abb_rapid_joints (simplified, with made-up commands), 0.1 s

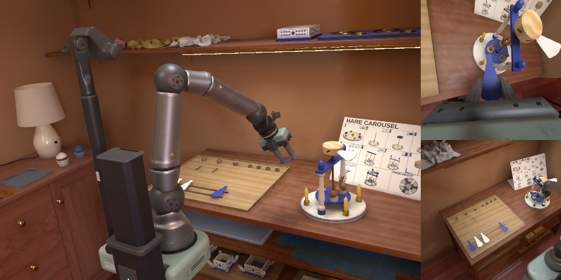R joints 37 4 11 121 -24 28 -8, 459 -253 1029, 35 -37 -86, -7 -93 37, 39. Torso joints 470. Camera -850 -786 1594, 79 53 -32, 52 -85 -10
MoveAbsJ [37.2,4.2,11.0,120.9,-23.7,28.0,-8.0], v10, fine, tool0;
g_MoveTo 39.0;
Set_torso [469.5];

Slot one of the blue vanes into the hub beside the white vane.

MoveAbsJ [39.9,5.7,9.1,116.9,-22.3,29.0,-14.1], v300, fine, tool0;
g_MoveTo 0.0;
